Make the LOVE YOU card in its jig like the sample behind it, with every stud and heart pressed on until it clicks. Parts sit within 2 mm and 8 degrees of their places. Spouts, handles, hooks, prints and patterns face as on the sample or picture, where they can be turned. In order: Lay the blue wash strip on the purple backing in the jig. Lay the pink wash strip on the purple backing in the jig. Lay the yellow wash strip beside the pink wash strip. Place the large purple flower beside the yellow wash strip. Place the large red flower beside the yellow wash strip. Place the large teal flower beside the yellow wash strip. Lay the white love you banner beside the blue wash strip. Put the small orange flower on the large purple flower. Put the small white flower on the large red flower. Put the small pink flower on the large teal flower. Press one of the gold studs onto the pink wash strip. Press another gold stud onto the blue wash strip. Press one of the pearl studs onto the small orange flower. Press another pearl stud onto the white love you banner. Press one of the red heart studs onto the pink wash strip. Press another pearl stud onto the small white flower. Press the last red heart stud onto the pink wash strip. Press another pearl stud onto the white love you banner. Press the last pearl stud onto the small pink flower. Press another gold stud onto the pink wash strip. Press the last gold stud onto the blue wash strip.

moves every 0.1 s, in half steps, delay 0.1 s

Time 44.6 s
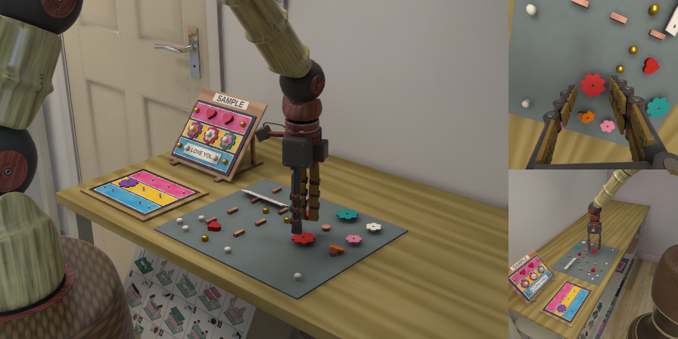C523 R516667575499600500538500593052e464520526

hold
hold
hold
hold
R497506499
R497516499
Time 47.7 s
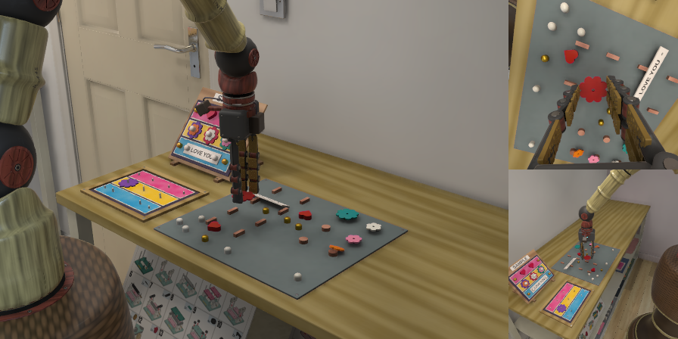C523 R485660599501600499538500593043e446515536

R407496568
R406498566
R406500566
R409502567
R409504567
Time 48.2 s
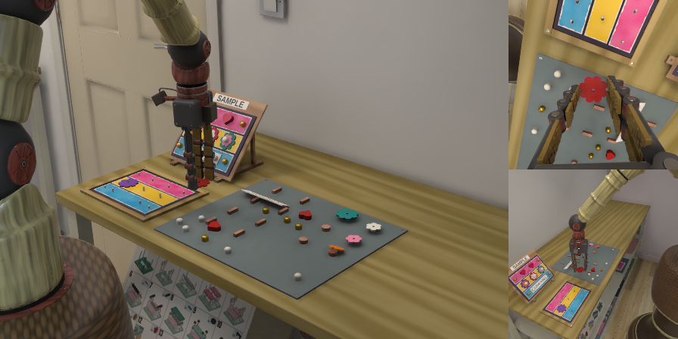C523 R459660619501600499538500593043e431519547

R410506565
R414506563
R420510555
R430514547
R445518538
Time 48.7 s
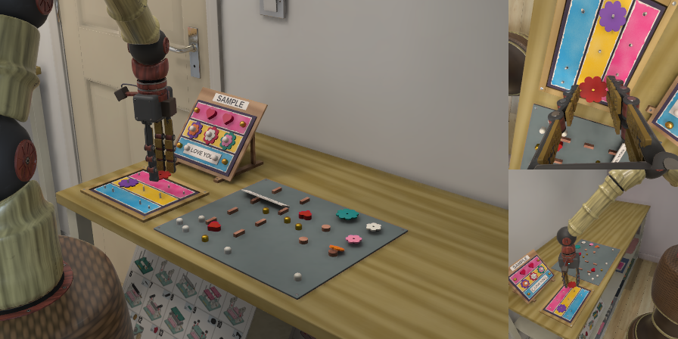C523 R439663634501600499538501593043e423524555

R461522528
R475522515
R487520506
R496512501
R497506499
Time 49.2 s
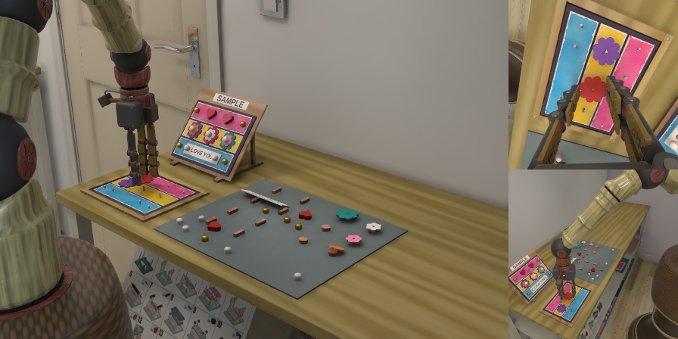C523 R430669641500600499538500593043e418531561

hold
R499498496
hold
hold
R499500498
R499504496
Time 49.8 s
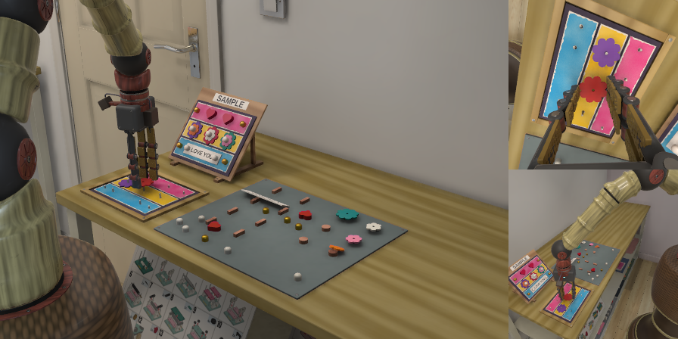C523 R430670641500600500538500593043e419532561

R499508496
R499508496
R499506498
R499506498
R499506498
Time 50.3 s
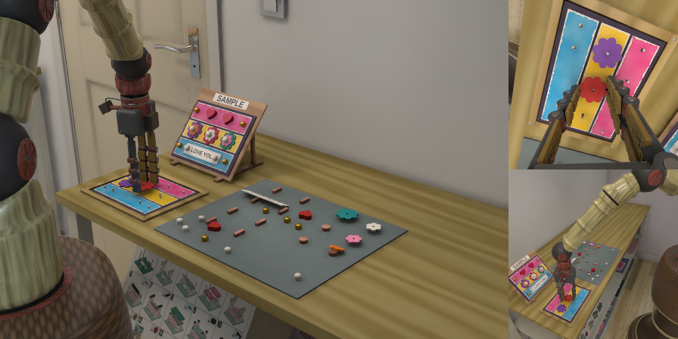C523 R430673641500600500538500593043e419533562

R499508496
hold
hold
hold
R499496498502500499505
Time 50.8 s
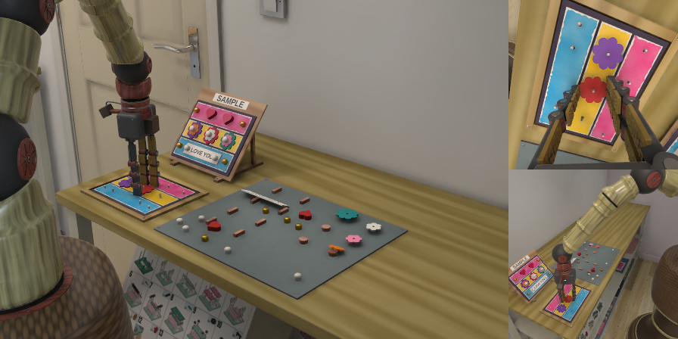C523 R430675641500600500538500593042e419534563

hold
hold
hold
hold
hold
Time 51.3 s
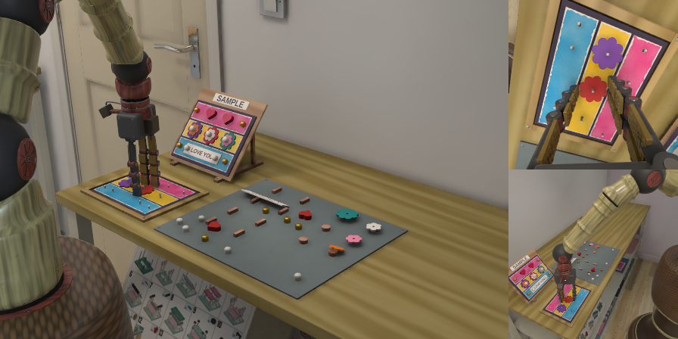C523 R430675641500600500538500593047e419534562

R497490497
R497480497
R501464496500500500504
R509446495
R531442487
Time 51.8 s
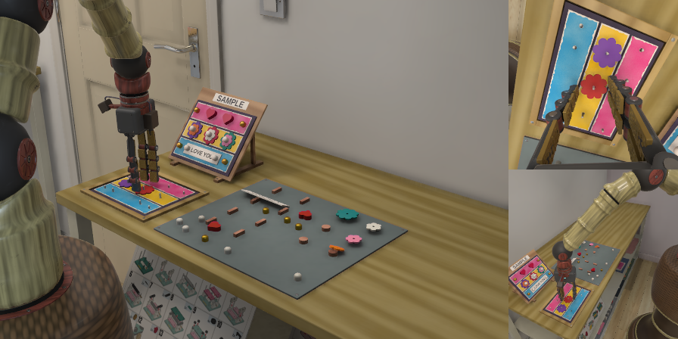C523 R430670641500600500538500593047e419532561

R563450474
R589466463
R603478460
R604486458
R604488458
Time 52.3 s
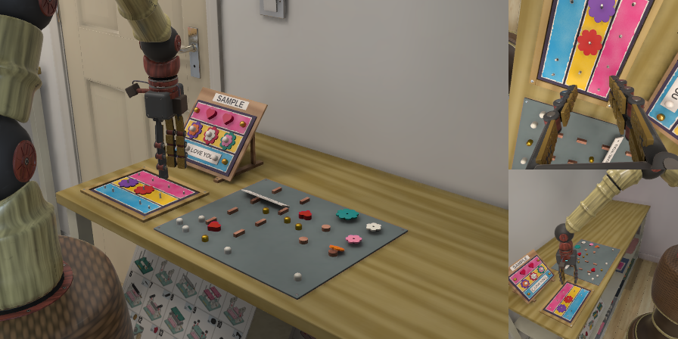C523 R452661633500600500538500593051e430524553

R604486458
R606488457
R606490457
R606492459
R606496459
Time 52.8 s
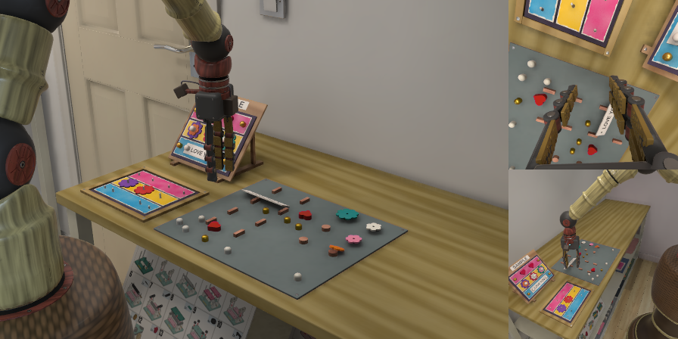C523 R477659623499600500538500593051e441523548

R604498458
R604500458
R606498457
R606500457
R604504458
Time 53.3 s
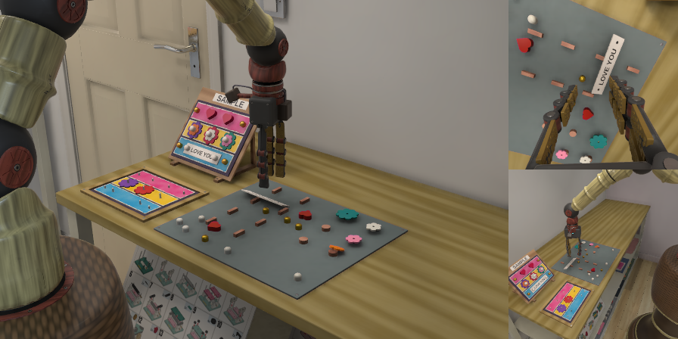C523 R504660613499600500538500593051e455526544

R603504460
R600506459
R594506461
R588508466
R571514471
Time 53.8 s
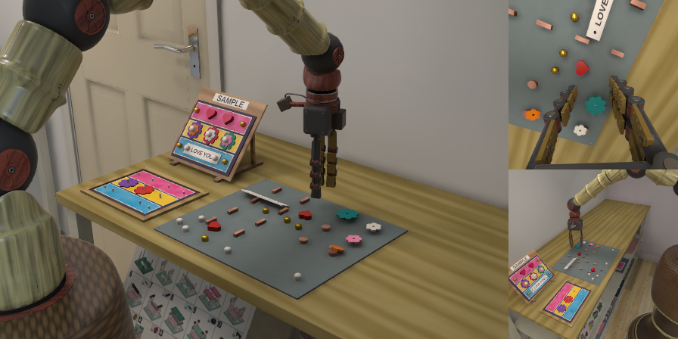C523 R530662604499600500538500592051e469533539

R554520477
R535520484
R519516489
R507512496
R501508497
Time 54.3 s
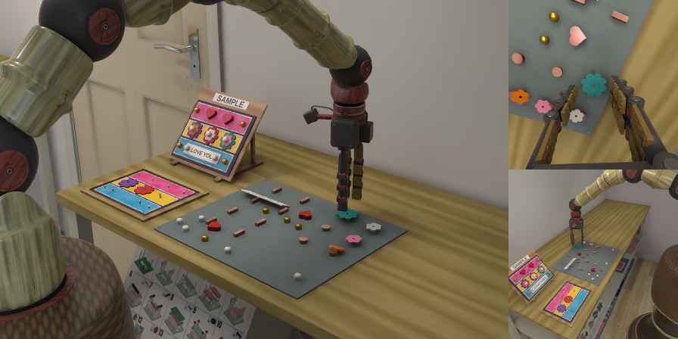C523 R541668600499600500538500592051e477540538

hold
hold
hold
R499506498
R499516498
R497522499
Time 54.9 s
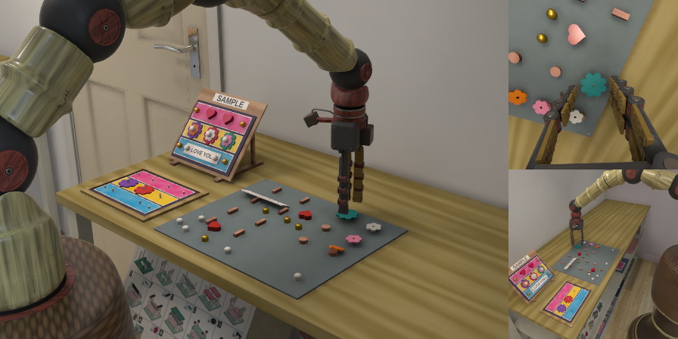C523 R542669600500600500538500593051e477541538

R497516499
R497506497
R499498496
hold
R499496498500500500490
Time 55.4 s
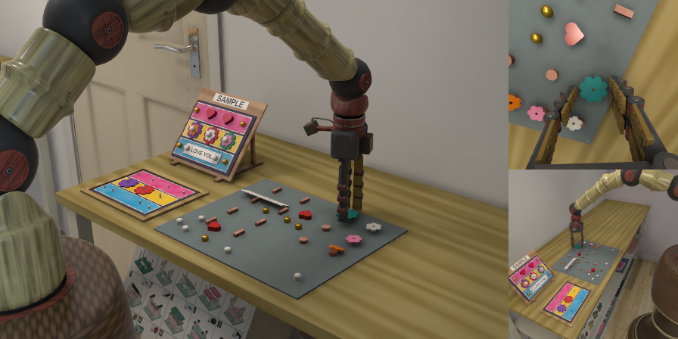C523 R541674600500600500538500593051e478544539

hold
hold
hold
hold
hold
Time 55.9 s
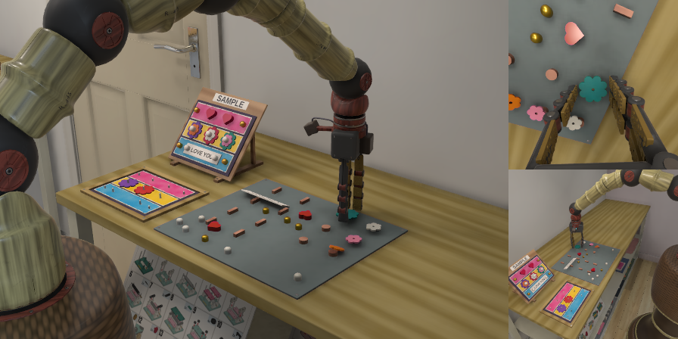C523 R542674600500600500538500593051e478544539

hold
hold
R499494496
R499486496
R497474497
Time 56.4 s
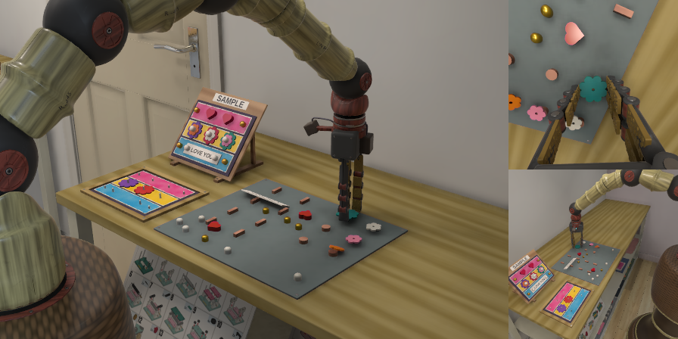C523 R542674600500600500538500593043e478544539

R490456501
R478446503
R450450513
R421462521
R400474528
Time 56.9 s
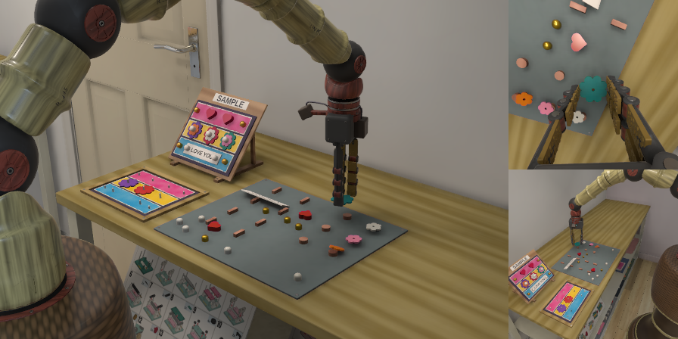C523 R535663602500600500538500593043e471534539

R391482529
R392488531
R391490529
R391492529
R391492529
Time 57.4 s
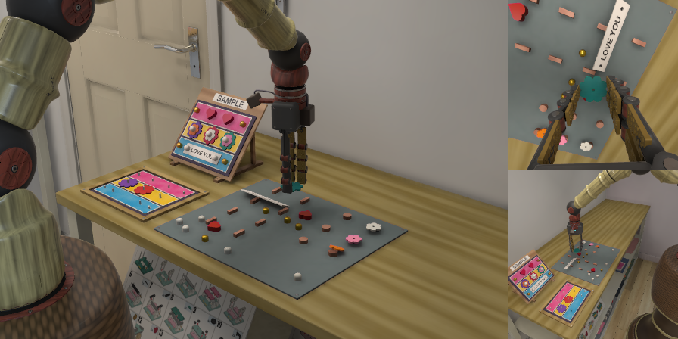C523 R508660610501600500538500593043e456525542

R390494530
R390494531
R390498531
R392500531
R391502529
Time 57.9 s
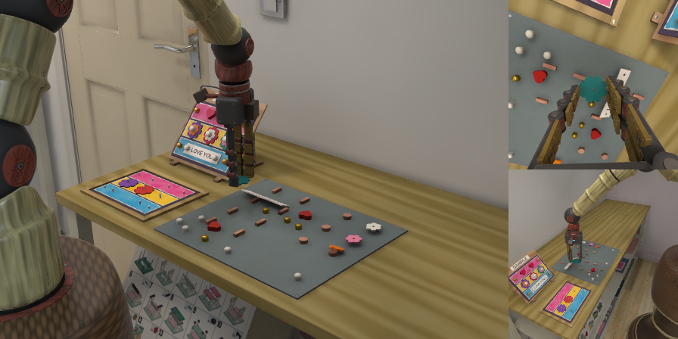C523 R480660618501600500538500593043e442522546

R393504528
R396504529
R400506528
R409510525
R419514522
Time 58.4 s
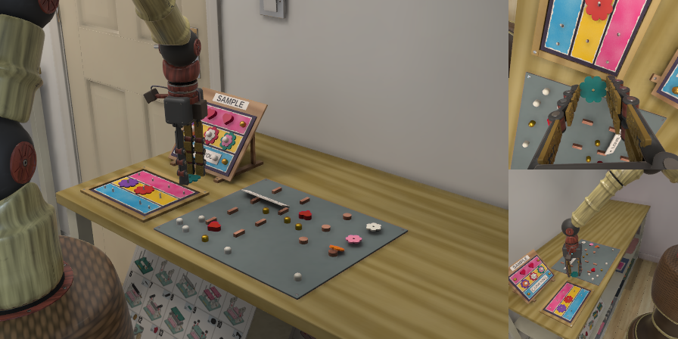C523 R455662626501600500538500593042e431522550

R438520515
R455522511
R474524505
R486518503
R493512498
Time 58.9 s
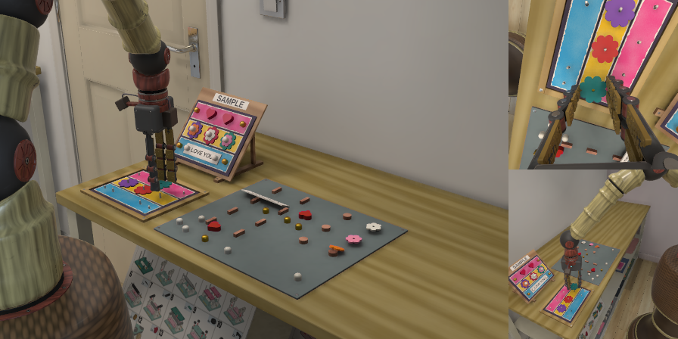C523 R441668630501600500538500593042e424526555

R497506497
hold
hold
hold
R497500499
R497506499
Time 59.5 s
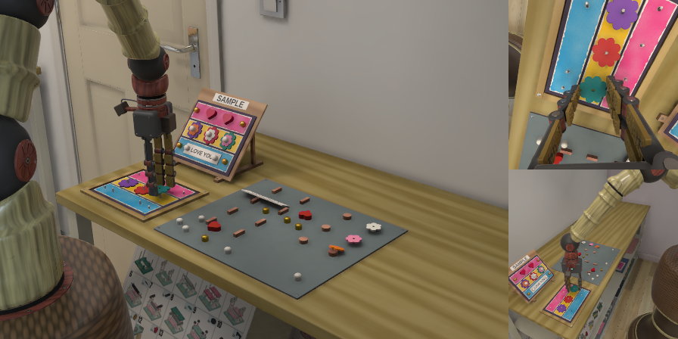C523 R440670630500600500538500593042e424527555

R499508496
R499506496
R499506496
R499506498
R499508498
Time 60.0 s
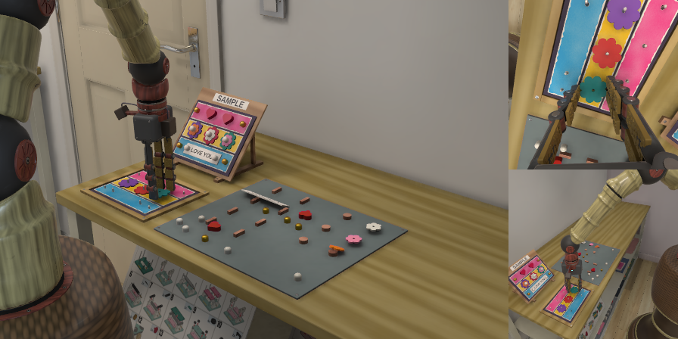C523 R440673630500600500538500593042e424528556

R499506498
R499504496
hold
hold
R499496498500500500504
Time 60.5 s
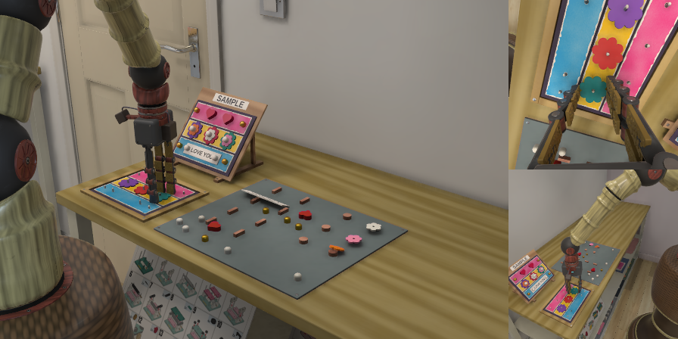C523 R440675630500600500538500593042e425530557

hold
hold
Re500500513
R499494496
R497486497
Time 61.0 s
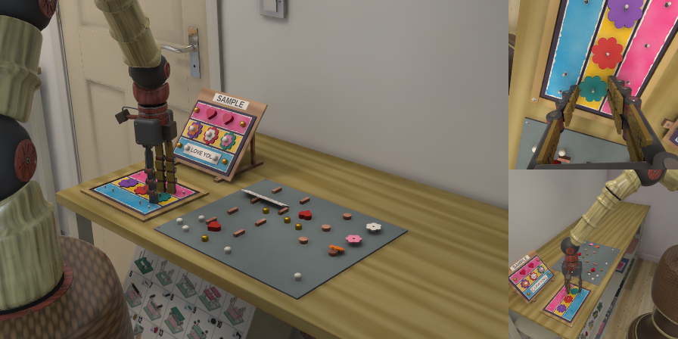C523 R440675630500600500538500593046e425529557

R499472498502500499494
R505454496502502499500
R519444493500506500500
R549448489500510500500
R581464485498512501500
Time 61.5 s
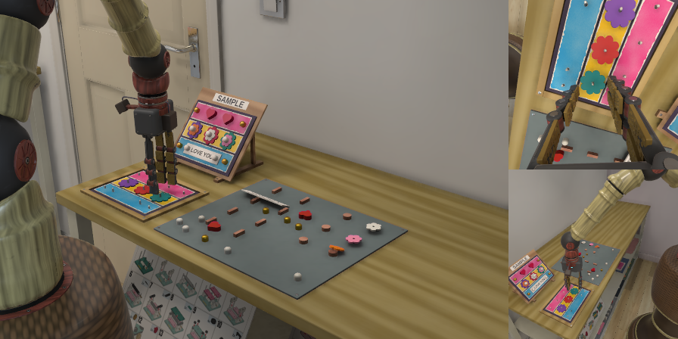C523 R442667630500600501540499592044e425524554

R606482483498514501500
R612490482500516500500
R612494481500518500500
R609494479499518498500
R610496481499518498500
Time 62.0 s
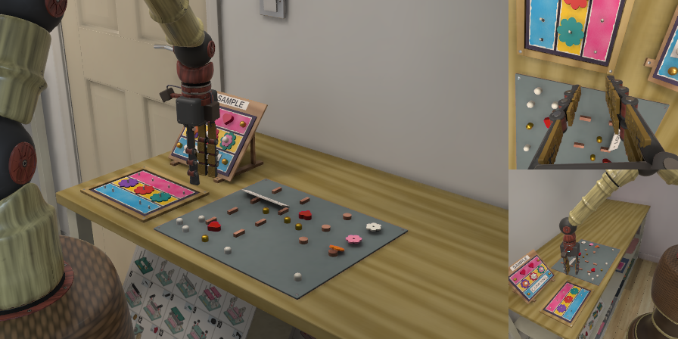C523 R470663626499600500553500585040e441525550

R605500481501518497500
R598502483501518497500
R586506485501518497500
R566512488500514500500
R547516490500512500500
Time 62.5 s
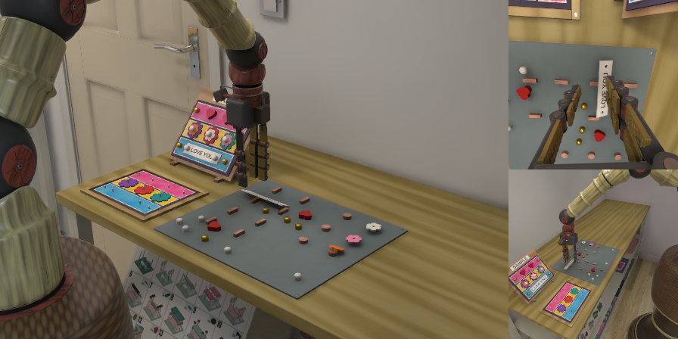C523 R493664622500600500565500576040e451529549

R529516492499508498500
R515516495
R503510497501502497500
R499504498
hold
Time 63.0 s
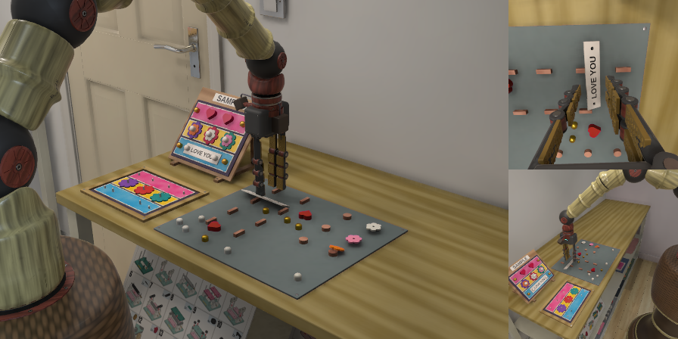C523 R501669621500600500570500572040e456534550

hold
R499506498
R499514498
R499522496
R499520498
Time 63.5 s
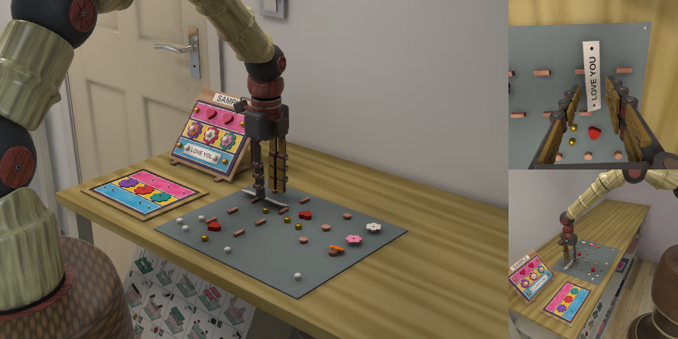C523 R501671621500600500570500572040e456535551

R497518497
R497514497
R497508497
hold
hold
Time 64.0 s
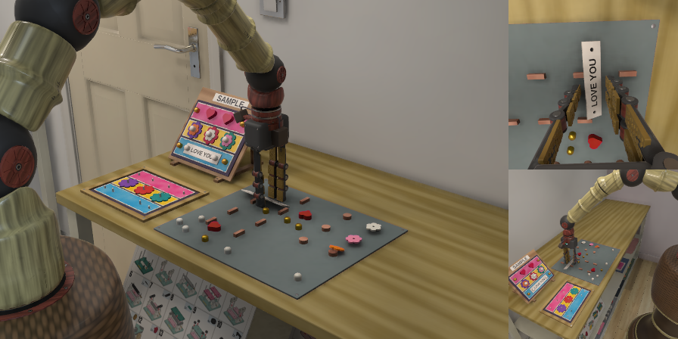C523 R501675621500600500570500572040e457538552

R499500498500500500484
hold
hold
hold
hold
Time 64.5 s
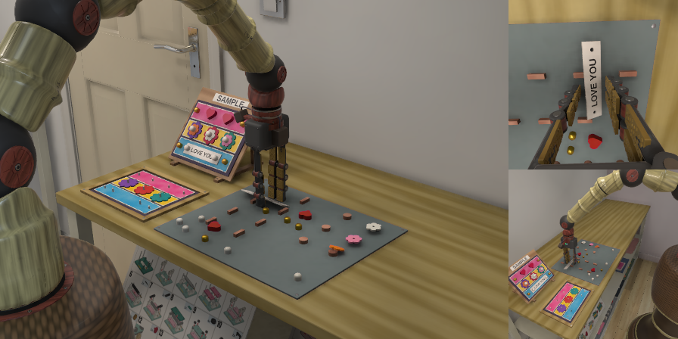C523 R501676621500600499570501572034e457539552

hold
R501498497
R509496501
R518496504
R523496507
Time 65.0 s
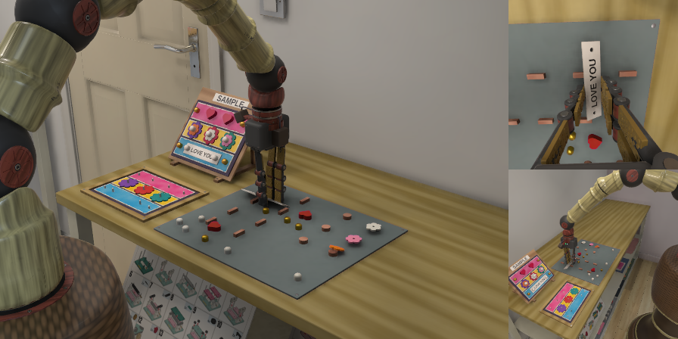C523 R501676621500600500570500572025e458539552

R521498505502500499509
R513498502
hold
hold
hold
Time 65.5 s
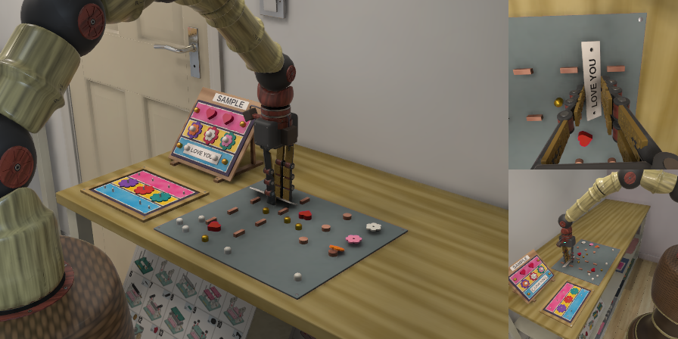C523 R506676623500600500570500572025e460541553

hold
hold
hold
R499498496500498500500
R499498498500496500493
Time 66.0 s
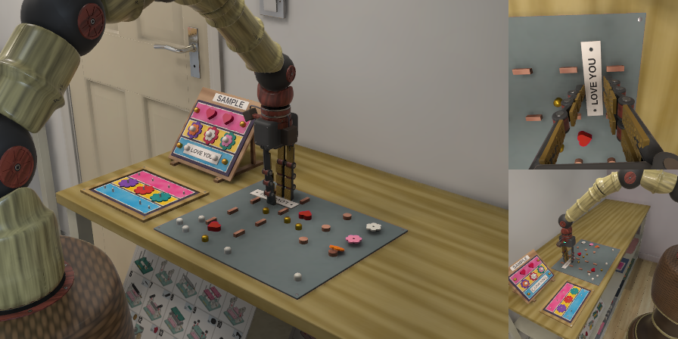C523 R506676623500600500570500572034e460541553

hold
hold
hold
hold
hold
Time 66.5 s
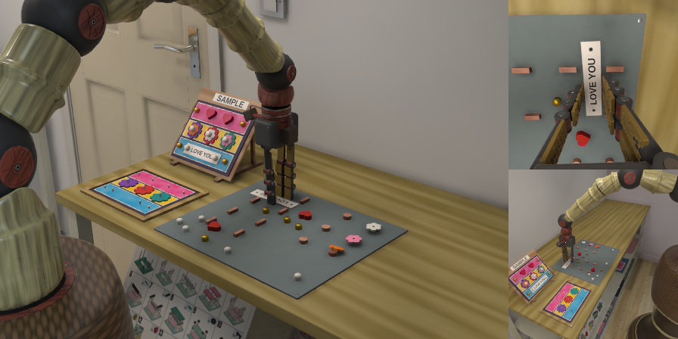C523 R506676623500600500568500573028e460541553

hold
R499496496
R499492496
R499486496
R499480498500498500500
R497472499500492500500
R497468499500484500500
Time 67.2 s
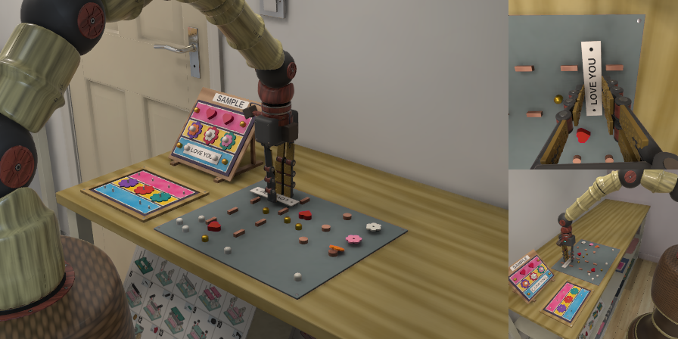C523 R506673623500600500568500574028e459540552

R495466498500472500500
R493466498500464500500
R483466500500462500500
R473468501500462500500
R460476501500460500500
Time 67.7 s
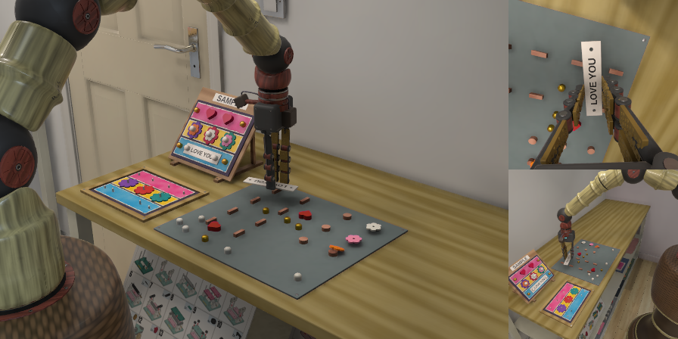C523 R503665624500600500542500591028e456534550

R454478503500460500500
R450484502500460500500
R450486502500462500500
R448488503500462500500
R447488506500460500500
